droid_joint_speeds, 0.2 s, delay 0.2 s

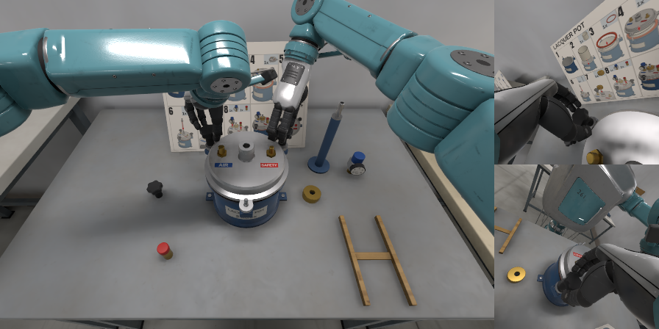R joints 102 2 -85 29 119 -111 -116, 556 -85 947, 0 0 -100, -86 50 0, 43, tips 16 18 124, 22 76 125, 4 76 126. L joints 107 16 -94 96 62 -104 116, 558 85 947, 1 0 -100, -77 -64 0, 43, tips 15 -18 125, 21 -76 126, 4 -76 125. Torso joints 229. Base. Head 0 50. Camera 178 0 1278, 64 0 -77, 0 -100 0

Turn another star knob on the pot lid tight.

[-0.01, 0.04, 0.02, 0.05, 0.02, 0.03, 0.05, 0.61, -0.004, 0.020, 0.000, 0.000, -0.019, 0.000, 0.000, -0.025, 0.000, 0.00, 0.00, 0.00, 0.00, -0.01, -0.01, 0.01, 0.62, 0.001, -0.024, 0.000, 0.000, 0.025, 0.000, 0.000, 0.024, 0.000, 0.000, 0.000, 0.000, 0.00, 0.00, 0.00]
